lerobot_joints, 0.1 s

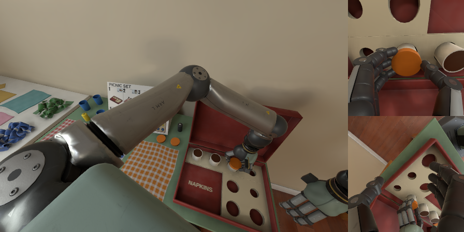R joints 122 55 -128 129 -70 6 7, 418 -277 170, 2 0 -100, -89 46 -1, 85, tips 0 -52 145, 23 50 147, 0 50 147, -23 50 147. L joints 96 -8 -117 76 -65 13 92, 510 -84 72, 0 1 -100, -14 99 1, 51, tips 0 36 145, 23 -24 147, 0 -33 146, -23 -25 147. Torso joints 774. Base. Head 32 46. Camera 123 40 682, 59 37 -72, 52 -85 0
{"right_j1.pos": 122.3, "right_j2.pos": 54.8, "right_j3.pos": -128.0, "right_j4.pos": 128.8, "right_j5.pos": -70.0, "right_j6.pos": 6.5, "right_j7.pos": 6.9, "right_grip.pos": 67, "right_thumb_x.pos": 0.0, "right_thumb_y.pos": -52.0, "right_thumb_z.pos": 145.2, "right_index_x.pos": 23.0, "right_index_y.pos": 50.4, "right_index_z.pos": 147.0, "right_middle_x.pos": 0.0, "right_middle_y.pos": 50.4, "right_middle_z.pos": 146.7, "right_ring_x.pos": -23.0, "right_ring_y.pos": 50.2, "right_ring_z.pos": 147.0, "left_j1.pos": 96.4, "left_j2.pos": -7.8, "left_j3.pos": -116.8, "left_j4.pos": 75.6, "left_j5.pos": -64.9, "left_j6.pos": 12.7, "left_j7.pos": 92.5, "left_grip.pos": 41, "left_thumb_x.pos": 0.0, "left_thumb_y.pos": 35.8, "left_thumb_z.pos": 144.6, "left_index_x.pos": 23.0, "left_index_y.pos": -23.8, "left_index_z.pos": 146.7, "left_middle_x.pos": 0.0, "left_middle_y.pos": -33.1, "left_middle_z.pos": 146.1, "left_ring_x.pos": -23.0, "left_ring_y.pos": -24.6, "left_ring_z.pos": 146.9, "t1.pos": 773.8, "forward.pos": 0.0, "left.pos": 0.0, "turn_left.pos": 0.0, "pan.pos": 31.6, "tilt.pos": 45.8}

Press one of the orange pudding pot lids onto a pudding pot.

{"right_j1.pos": 122.1, "right_j2.pos": 54.7, "right_j3.pos": -128.1, "right_j4.pos": 128.6, "right_j5.pos": -69.9, "right_j6.pos": 6.4, "right_j7.pos": 6.7, "right_grip.pos": 67, "right_thumb_x.pos": 0.0, "right_thumb_y.pos": -52.4, "right_thumb_z.pos": 145.2, "right_index_x.pos": 23.0, "right_index_y.pos": 50.7, "right_index_z.pos": 147.0, "right_middle_x.pos": 0.0, "right_middle_y.pos": 50.7, "right_middle_z.pos": 146.7, "right_ring_x.pos": -23.0, "right_ring_y.pos": 50.6, "right_ring_z.pos": 146.9, "left_j1.pos": 95.8, "left_j2.pos": -8.0, "left_j3.pos": -117.3, "left_j4.pos": 75.0, "left_j5.pos": -64.5, "left_j6.pos": 12.5, "left_j7.pos": 92.3, "left_grip.pos": 29, "left_thumb_x.pos": 0.0, "left_thumb_y.pos": 8.1, "left_thumb_z.pos": 136.7, "left_index_x.pos": 23.0, "left_index_y.pos": -9.5, "left_index_z.pos": 142.9, "left_middle_x.pos": 0.0, "left_middle_y.pos": -18.7, "left_middle_z.pos": 143.3, "left_ring_x.pos": -23.0, "left_ring_y.pos": -8.9, "left_ring_z.pos": 143.0, "t1.pos": 774.3, "forward.pos": 0.0, "left.pos": 0.1, "turn_left.pos": 0.0, "pan.pos": 31.4, "tilt.pos": 45.7}
